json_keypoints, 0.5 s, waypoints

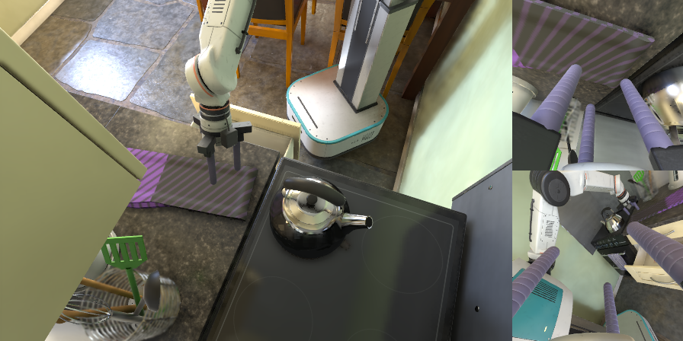R 423 -91 1194, 10 99 -7, 99 -9 14, 116. L 731 536 998, 26 33 -91, -96 17 -21, 70. Camera 700 884 1633, -7 -43 -90, -92 37 -11
{"right": {"points": [410.8, -209.9, 1202.5, 356.4, -84.5, 1184.5, 490.3, -97.3, 1204.1]}, "left": {"points": [700.1, 495.7, 1107.2, 687.6, 543.4, 988.9, 774.5, 527.9, 1008.0]}}

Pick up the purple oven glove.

{"right": {"points": [411.1, -209.4, 1202.5, 356.7, -83.9, 1184.3, 490.7, -96.7, 1204.0]}, "left": {"points": [723.4, 525.5, 1035.2, 711.0, 573.3, 916.9, 797.8, 557.8, 935.9]}}
